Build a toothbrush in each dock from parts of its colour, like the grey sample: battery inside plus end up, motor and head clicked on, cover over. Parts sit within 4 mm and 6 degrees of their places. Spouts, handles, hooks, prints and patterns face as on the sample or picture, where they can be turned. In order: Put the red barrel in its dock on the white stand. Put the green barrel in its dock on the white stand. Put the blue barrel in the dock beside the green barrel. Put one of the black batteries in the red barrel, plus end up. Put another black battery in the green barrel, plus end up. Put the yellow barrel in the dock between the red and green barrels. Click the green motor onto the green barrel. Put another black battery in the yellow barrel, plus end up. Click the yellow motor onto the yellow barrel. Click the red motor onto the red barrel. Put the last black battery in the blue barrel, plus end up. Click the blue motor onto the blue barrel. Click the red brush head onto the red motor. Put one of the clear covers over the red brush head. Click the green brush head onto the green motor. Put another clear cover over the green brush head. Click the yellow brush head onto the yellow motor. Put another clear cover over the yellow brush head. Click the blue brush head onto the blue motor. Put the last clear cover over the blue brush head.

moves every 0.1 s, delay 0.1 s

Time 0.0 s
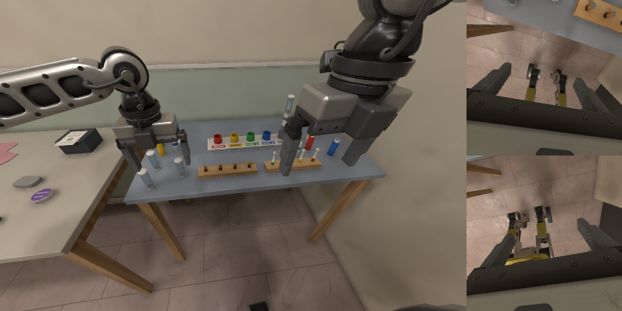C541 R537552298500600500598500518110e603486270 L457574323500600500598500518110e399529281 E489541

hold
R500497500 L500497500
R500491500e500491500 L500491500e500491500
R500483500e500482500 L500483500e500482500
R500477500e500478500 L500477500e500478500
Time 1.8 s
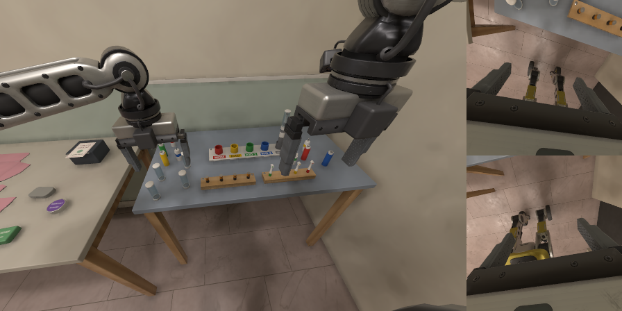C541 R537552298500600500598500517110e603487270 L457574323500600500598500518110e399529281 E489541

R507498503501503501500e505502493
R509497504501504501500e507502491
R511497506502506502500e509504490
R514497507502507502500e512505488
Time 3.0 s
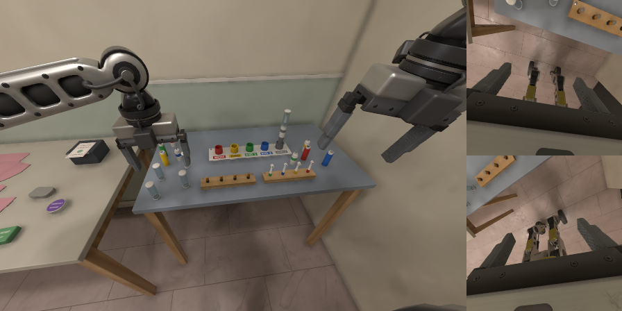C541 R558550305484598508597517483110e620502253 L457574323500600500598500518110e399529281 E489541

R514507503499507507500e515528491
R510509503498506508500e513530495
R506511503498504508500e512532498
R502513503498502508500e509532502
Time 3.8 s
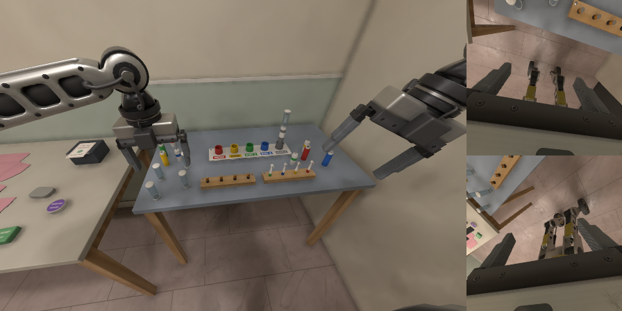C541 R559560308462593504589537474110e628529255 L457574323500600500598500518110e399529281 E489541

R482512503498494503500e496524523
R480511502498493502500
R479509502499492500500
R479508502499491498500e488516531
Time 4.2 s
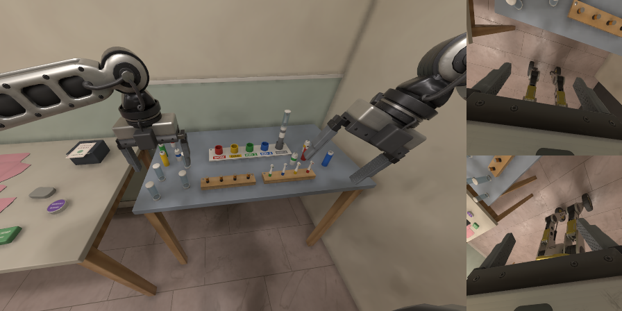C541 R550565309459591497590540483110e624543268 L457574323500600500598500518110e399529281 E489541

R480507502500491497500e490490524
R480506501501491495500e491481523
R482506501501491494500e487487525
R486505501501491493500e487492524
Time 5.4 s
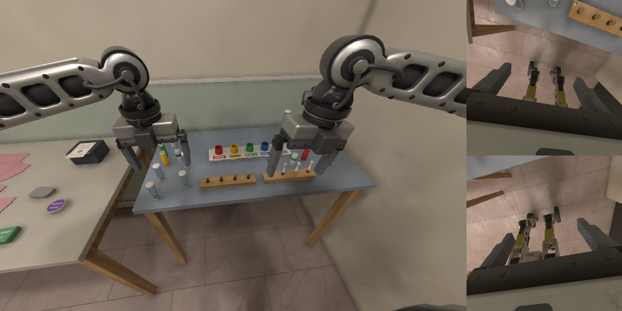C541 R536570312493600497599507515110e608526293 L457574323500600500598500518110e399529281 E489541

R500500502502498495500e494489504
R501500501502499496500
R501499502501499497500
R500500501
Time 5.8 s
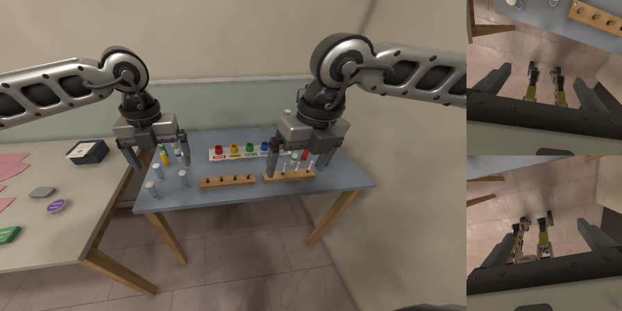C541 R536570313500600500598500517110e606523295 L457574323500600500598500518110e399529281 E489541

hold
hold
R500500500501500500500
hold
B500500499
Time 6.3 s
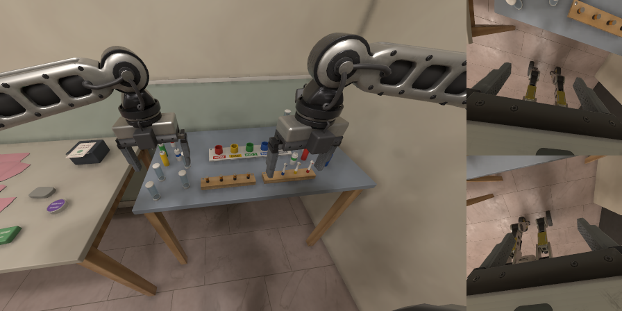C541 R536570313500600500598500518110e606523295 L457574323500600500598500518110e399529281 E489541

B501500492
B503500480
R501500500 B506500466
L501500501 B508500453
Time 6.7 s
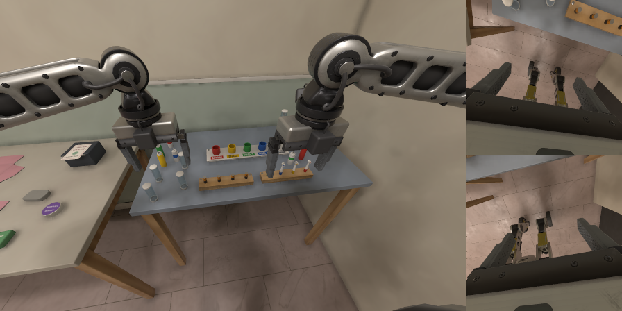C541 R536570313500600500598500518110e607523294 L457574323500600500598500518110e400529283 E489541

R501500500 B509499442
R501500500 L501500500 B510499434
B510499430
L501500500 B511500429
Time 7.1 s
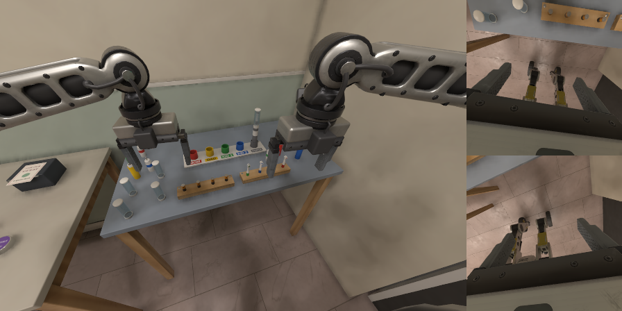C541 R537570313500600500598500518110e608523292 L457574323500600500598500518110e401529285 E489541

B511500432
B510499437
B508499444
B506500454
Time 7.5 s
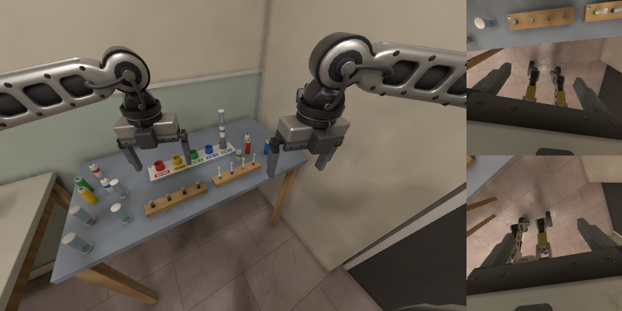C541 R537570313500600500598500518110e608523293 L458574323500600500598500518110e401529284 E489541

L499500499 B505500467
B503500482
R499500500 L499500500 B503500494
R499500500 L499500500 B511500500
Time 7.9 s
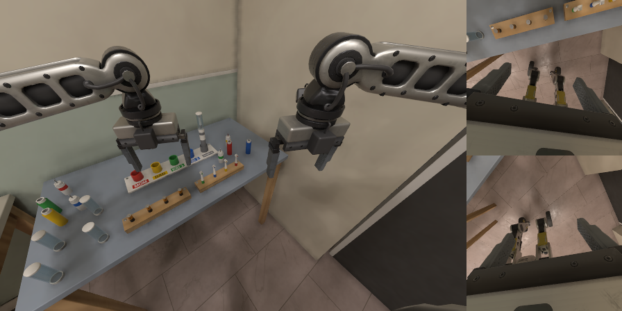C541 R537570313500600500598500518110e606523295 L457574323500600500598500518110e399529281 E489541

B524500501
B537500500
B548500500
B555500500
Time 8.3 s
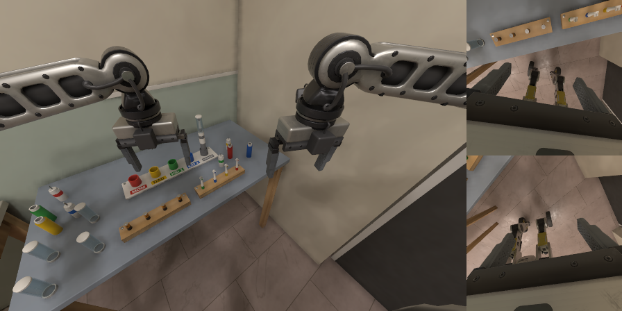C541 R536570313500600500598500518110e605523298 L457574323500600500598500518110e398529284 E489541

B559500500
B559500500
L500500500 B555500500
B548500500
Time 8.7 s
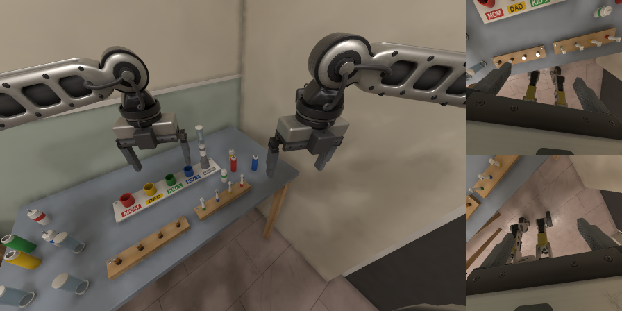C541 R536570313500600500598500518110e605523297 L457574323500600500598500518110e399529284 E489541

B538500500
B526500500
B512500500
B503500505
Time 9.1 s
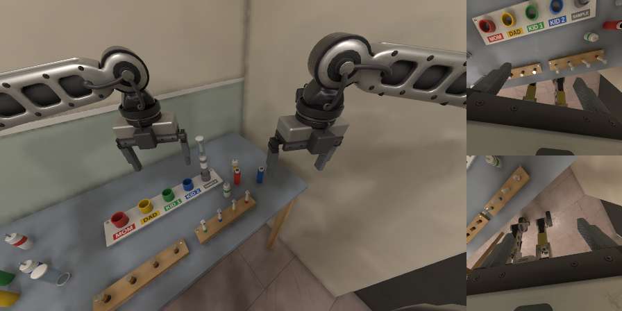C541 R536570313500600500598500518110e606523294 L457574323500600500598500517110e399529281 E489541

B502500517
B505500532
R498500502 L498501501 B508500547
R498500501 B510500558
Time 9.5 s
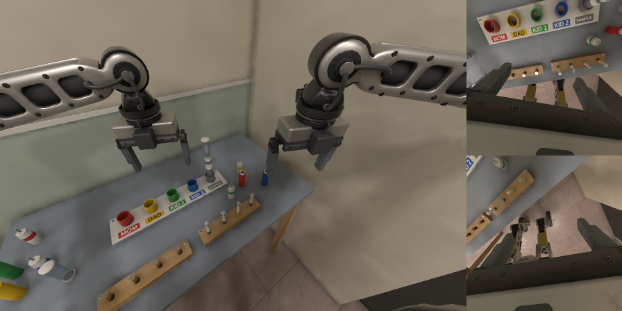C541 R536570313500600500598500518110e604523298 L457574323500600500598500518110e397529279 E489541

B512501565
B513501568
B512501569
B511500565
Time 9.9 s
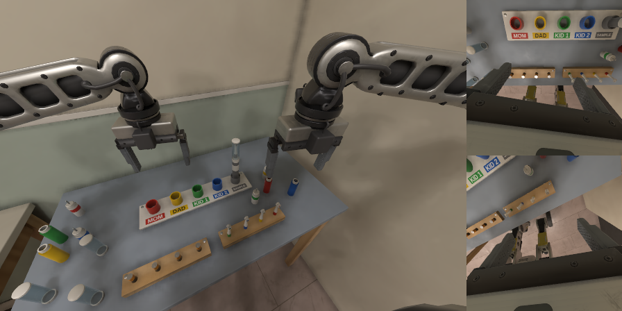C541 R536570313500600500598500518110e603523298 L457574322500600500598500518110e397529278 E489541

B510500557
B508500547
B506501534
B503500519
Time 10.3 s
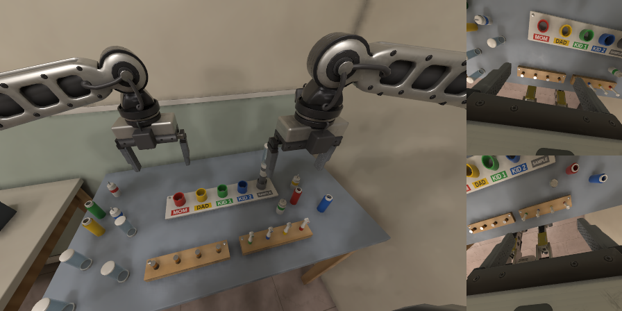C541 R536570313500600500598500518110e605523296 L457574322500600500598500518110e398529280 E489541

R501500499
L502500500
hold
hold
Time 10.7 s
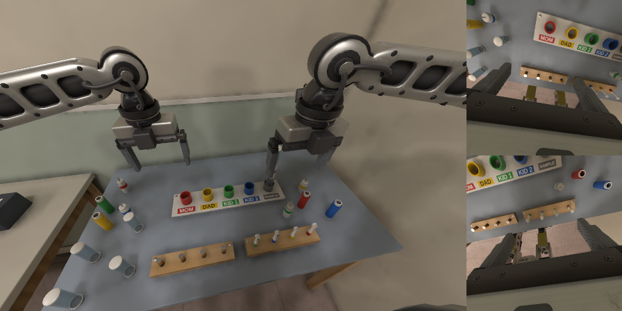C541 R536570313500600500598500518110e606523295 L457574323500600500598500517110e399529281 E489541

R500500500
hold
hold
hold
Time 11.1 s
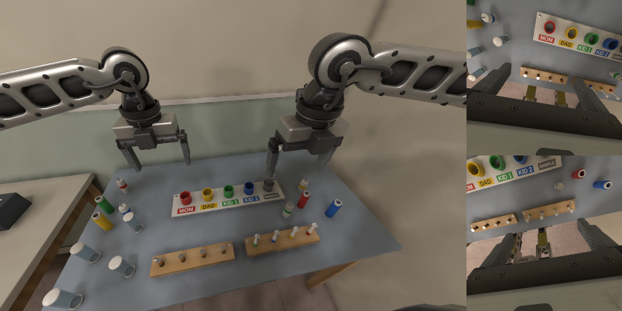C541 R536570313500600500598500518110e606523295 L457574323500600500598500518110e399529281 E489541

E505506
E520525
E536546
E543555
E534543
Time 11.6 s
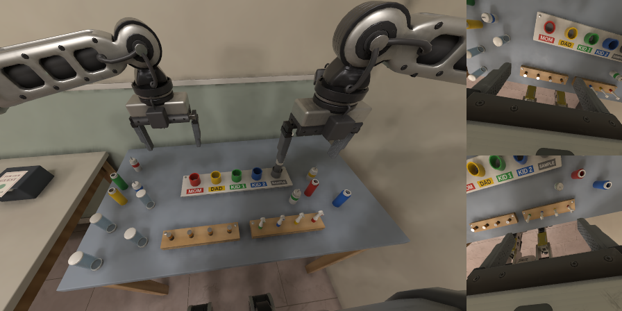C550 R546567309500600500600500506110e613520283 L468571328500600500600500506110e406526294 E496550

hold
hold
hold
hold
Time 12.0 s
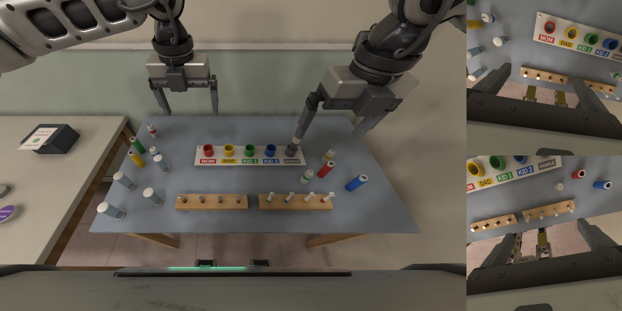C555 R551565307500600500600500499110e616518276 L475570331500600500600500499110e410524301 E500554

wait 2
R508508504501500500460 L489504503500499500460
R517518509503500500460 L476509507500499500460
R522525510503500500460 L465516510500498500460
R524528511504500500472 L458522513500498500476
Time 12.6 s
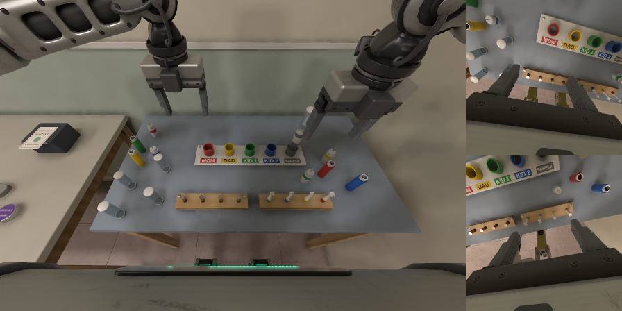C555 R556570309500600503600500499069e620522272 L468572333500600500600500500070e404527297 E500554

R524530512504500500500 L455525514500498500500
R523530512504500500500 L455525513500497500500
R524531512505500500500 L455526513500497500500
R524531512505500500500 L455526513500497500500
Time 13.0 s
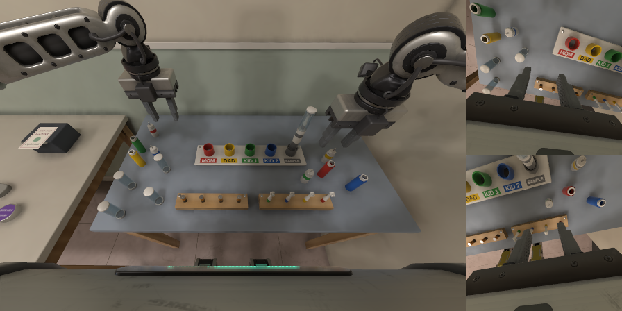C555 R567584314500600509600500499046e624529264 L448584339500600500600500505046e394532290 E500554

R523530512504500500500 L456525513
R523530512504500500500 L456525514501498501500
R523531512504500500500 L456526514500497501500
R523531511505500500500 L455526513500497500500
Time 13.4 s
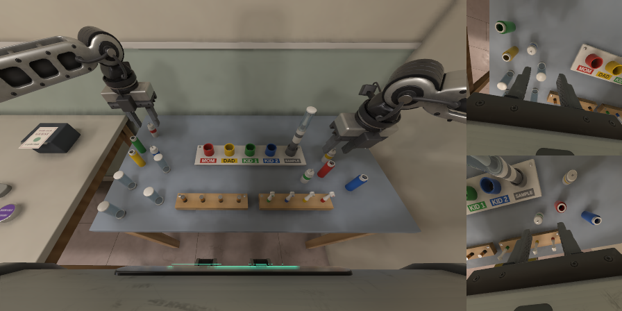C555 R577598319500599515600500499046e626533259 L428595345500600500600500508046e389537284 E500554

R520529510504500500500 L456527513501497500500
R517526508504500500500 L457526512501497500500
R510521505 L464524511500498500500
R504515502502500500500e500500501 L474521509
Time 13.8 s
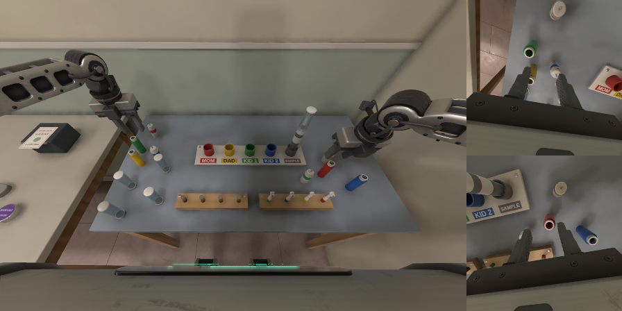C555 R586610323500598521600500499046e627535257 L409607351501600500599500513046e388541283 E500554

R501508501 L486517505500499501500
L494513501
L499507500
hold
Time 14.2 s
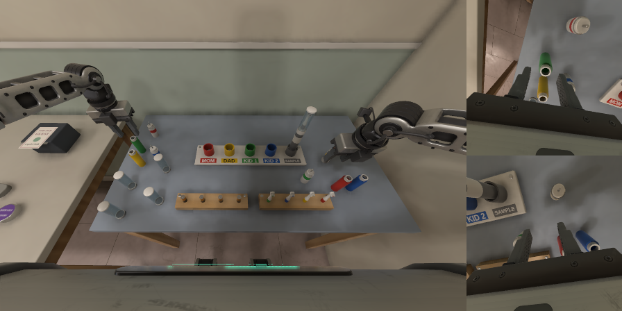C555 R586613324500598522600500500046e627535257 L403614353500600499599500514046e390543284 E500554

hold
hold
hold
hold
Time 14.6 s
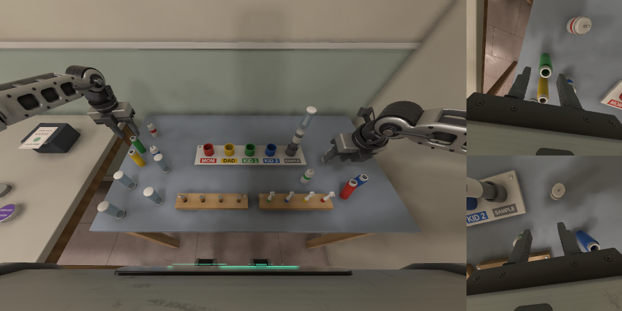C555 R586613324500598522600500500046e627535257 L403614353500600500599500514046e390543284 E500554

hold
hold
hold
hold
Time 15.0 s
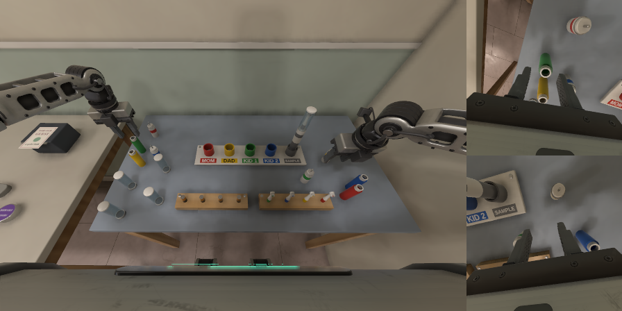C555 R586613324500598522600500500046e627535257 L403614353500600500599500514046e390543284 E500554

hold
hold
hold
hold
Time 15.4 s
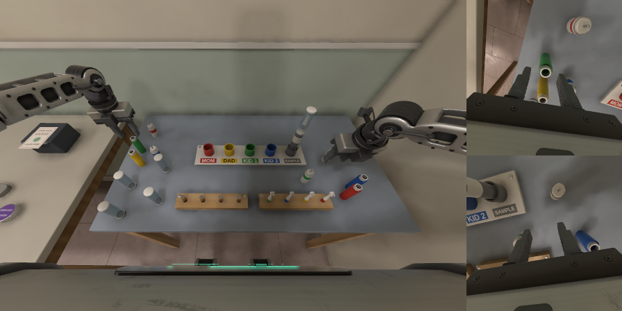C555 R586613324500598522600500500046e627535257 L403614353500600500599500514046e390543284 E500554

R504497493500505500500
R510494485500509500500
R515494478500512500500 L500500500
R518495473500515500500
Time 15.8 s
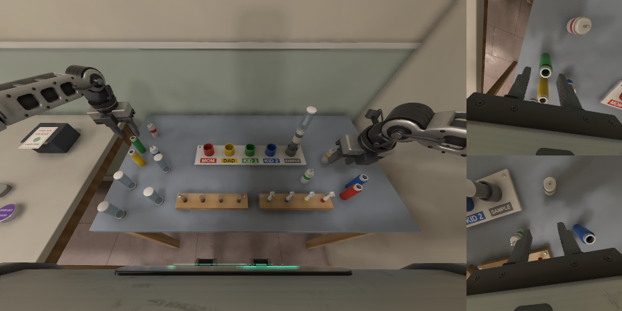C555 R590611318502598522599500488046e629534250 L403614353500600500599500514046e390543284 E500554

R518496470500516500500
R518498471500516500500
R516501474499514500500
R513503480499512500500
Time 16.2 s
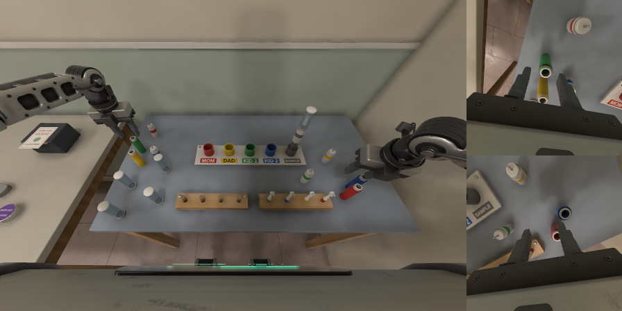C555 R598610305507598521594500465046e630533236 L403614353500600500599500514046e390543284 E500554

R508507489500509500500
R503509496500505500500
R500506499500503500500
hold
